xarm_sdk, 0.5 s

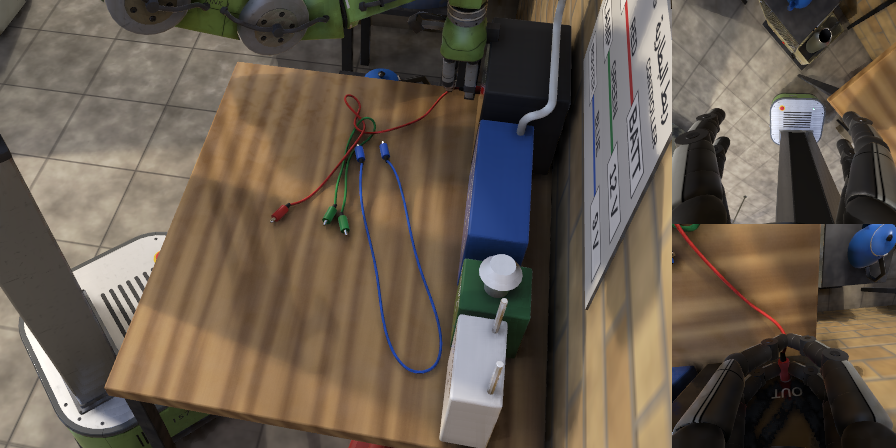R 628 -319 55, 7 -1 -100, 74 67 5, 0, tips 18 -1 146, 18 8 148, -18 11 145, -18 -11 145. L 371 117 137, 0 0 -100, 0 -100 0, 126, tips 18 74 147, 18 -74 147, -18 -74 147, -18 74 147. Base. Camera -70 -1006 934, 33 51 -80, 83 -56 -1
right.set_servo_cartesian([628.3, -319.0, 54.5, 177.1, 3.0, 132.1])
right.set_gripper_position(0)
right.move_thumb(18.4, -1.1, 146.3)
right.move_index(18.4, 7.9, 147.9)
right.move_middle(-18.4, 11.3, 145.2)
right.move_ring(-18.4, -11.4, 144.5)
left.set_servo_cartesian([370.8, 116.9, 137.4, -179.9, 0.1, 0.0])
left.set_gripper_position(850)
left.move_thumb(18.4, 74.0, 146.6)
left.move_index(18.4, -74.1, 146.5)
left.move_middle(-18.4, -74.1, 146.5)
left.move_ring(-18.4, 74.1, 146.5)
base.move(0.0, 0.0, 0.0)

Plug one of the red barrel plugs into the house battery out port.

right.set_servo_cartesian([629.4, -319.7, 55.9, 177.2, 3.0, 132.0])
right.set_gripper_position(207)
right.move_thumb(18.4, -23.2, 146.8)
right.move_index(18.4, 26.3, 146.5)
right.move_middle(-18.4, 24.7, 147.2)
right.move_ring(-18.4, -25.4, 146.9)
left.set_servo_cartesian([370.5, 117.1, 137.5, -180.0, 0.0, 0.0])
